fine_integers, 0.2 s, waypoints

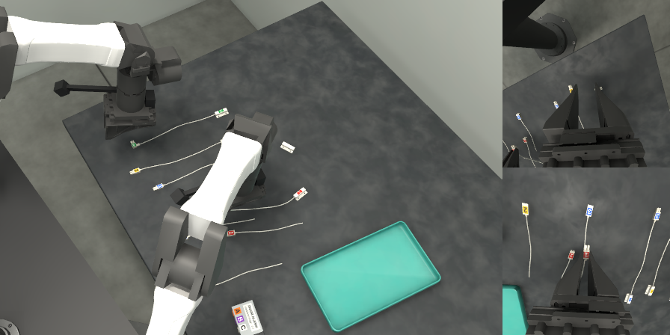R 418 -45 73, -16 5 -99, 26 96 1, 9. L 353 240 107, -20 6 -98, 45 89 -4, 28. Camera 151 -434 1063, 35 37 -86, 77 -64 4
41800,-4487,7305,-3946,-29505,-419,891,35296,24010,10684,-6926,-28487,-95,2846

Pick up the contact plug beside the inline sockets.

41612,-912,6888,-5865,-29177,-657,0,35289,24009,10684,-6916,-28487,-97,2846
